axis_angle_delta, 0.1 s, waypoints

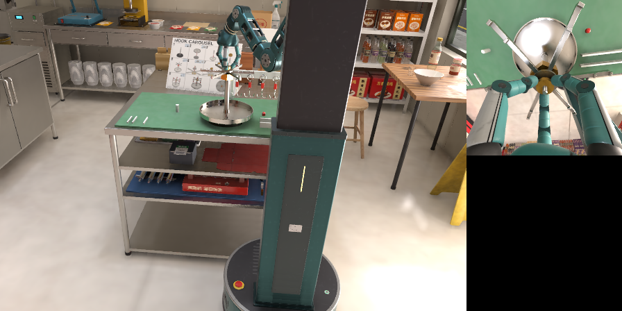R 439 310 1077, 0 0 -100, -60 -80 0, 27, tips 0 -21 152, 19 11 152, -19 11 152. Base. Camera -1245 185 1558, 87 4 -49, 7 -100 4

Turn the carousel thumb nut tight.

position: 0.0 -0.1 0.0; rotation: -0.23 -0.07 0.97 0.4; gripper: 3.1; thumb: 0.0 -0.2 0.0; index: 0.2 0.1 0.0; middle: -0.1 0.1 0.0
